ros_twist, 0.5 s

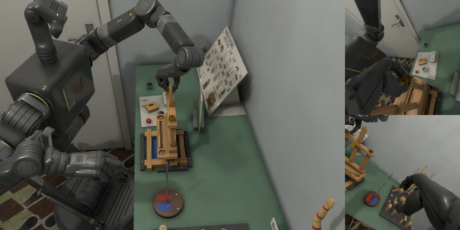R 371 -315 310, 38 18 -91, 82 38 42, 46, tips 15 16 124, 24 77 125, 6 77 125, -10 40 66, -21 39 59. L 421 130 292, 0 1 -100, 92 -38 0, 16, tips 14 -29 124, 24 -60 125, 6 -61 124, -10 -43 56, -22 -42 51. Base. Camera 680 -717 1021, -20 68 -71, 96 28 0

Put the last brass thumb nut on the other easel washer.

right_twist: {linear: {x: 0.001, y: 0.001, z: 0.000}, angular: {x: 0.00, y: 0.00, z: 0.00}}
right_gripper: {position: 0.046}
right_thumb: {thumb_x: 0.000, thumb_y: 0.000, thumb_z: 0.000}
right_index: {index_x: 0.000, index_y: 0.000, index_z: 0.000}
right_middle: {middle_x: 0.000, middle_y: 0.000, middle_z: 0.000}
right_ring: {ring_x: 0.000, ring_y: 0.000, ring_z: 0.000}
right_little: {little_x: 0.000, little_y: 0.000, little_z: 0.000}
left_twist: {linear: {x: 0.001, y: 0.001, z: -0.001}, angular: {x: 0.00, y: 0.00, z: -0.04}}
left_gripper: {position: 0.020}
left_thumb: {thumb_x: 0.002, thumb_y: 0.030, thumb_z: 0.006}
left_index: {index_x: 0.003, index_y: -0.013, index_z: 0.004}
left_middle: {middle_x: 0.001, middle_y: -0.019, middle_z: 0.006}
left_ring: {ring_x: 0.000, ring_y: 0.000, ring_z: 0.000}
left_little: {little_x: 0.000, little_y: 0.000, little_z: 0.000}
cmd_vel: {linear: {x: 0.000, y: 0.000}, angular: {z: 0.000}}
